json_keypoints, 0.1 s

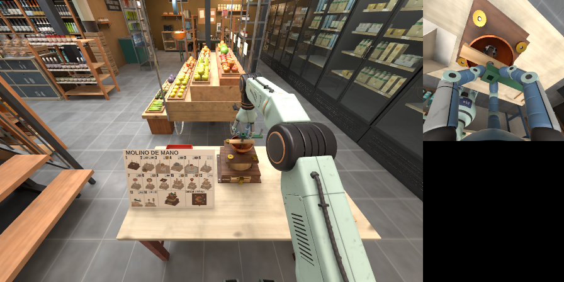R 617 42 270, -4 -6 -100, 1 -100 6, 27, tips 0 -26 147, 17 10 146, -17 10 147. Base. Head 0 41. Camera 60 210 717, 75 0 -66, 0 -100 0
{"arm": {"points": [621.9, 48.6, 389.8, 616.7, 65.1, 268.7, 617.3, 18.1, 271.5], "thumb": [0.0, -25.6, 146.7], "index": [16.6, 10.2, 146.3], "middle": [-16.7, 10.2, 147.0]}, "base": [0.0, 0.0, 0.000], "head": [-0.001, 0.722]}

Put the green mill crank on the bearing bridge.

{"arm": {"points": [621.8, 48.7, 387.8, 616.8, 57.8, 267.1, 617.2, 25.4, 269.0], "thumb": [0.0, -16.6, 143.0], "index": [5.6, 2.3, 140.8], "middle": [-5.3, 2.7, 141.2]}, "base": [0.3, -0.2, 0.000]}
